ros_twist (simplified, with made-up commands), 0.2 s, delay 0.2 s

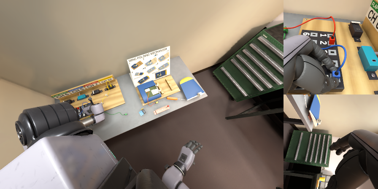R 343 -266 205, 60 -62 -51, 78 60 17, 96, tips 15 -12 123, 26 105 124, 5 106 125, -16 106 122, -40 102 103. L 17 527 45, 21 63 -74, 98 -16 14, 0, tips 15 -37 124, 21 -57 126, 5 -45 63, -12 -43 56, -28 -40 51. Base. Head 46 69. Camera 199 40 873, 25 26 -93, 72 -70 0

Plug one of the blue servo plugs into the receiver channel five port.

right_twist: {linear: {x: 0.000, y: 0.000, z: 0.000}, angular: {x: 0.00, y: 0.00, z: 0.00}}
right_gripper: {position: 0.096}
right_thumb: {thumb_x: 0.000, thumb_y: 0.000, thumb_z: 0.000}
right_index: {index_x: 0.000, index_y: 0.000, index_z: 0.000}
right_middle: {middle_x: 0.000, middle_y: 0.000, middle_z: 0.000}
right_ring: {ring_x: 0.000, ring_y: 0.000, ring_z: 0.000}
right_little: {little_x: 0.000, little_y: 0.000, little_z: 0.000}
left_twist: {linear: {x: 0.000, y: 0.000, z: 0.000}, angular: {x: 0.00, y: 0.00, z: 0.00}}
left_gripper: {position: 0.007}
left_thumb: {thumb_x: 0.002, thumb_y: 0.025, thumb_z: 0.001}
left_index: {index_x: 0.003, index_y: -0.026, index_z: 0.001}
left_middle: {middle_x: 0.000, middle_y: 0.000, middle_z: 0.000}
left_ring: {ring_x: -0.001, ring_y: 0.003, ring_z: 0.007}
left_little: {little_x: -0.001, little_y: -0.002, little_z: 0.006}
cmd_vel: {linear: {x: 0.000, y: 0.000}, angular: {z: 0.00}}
head: {pan: 0.00, tilt: 0.00}
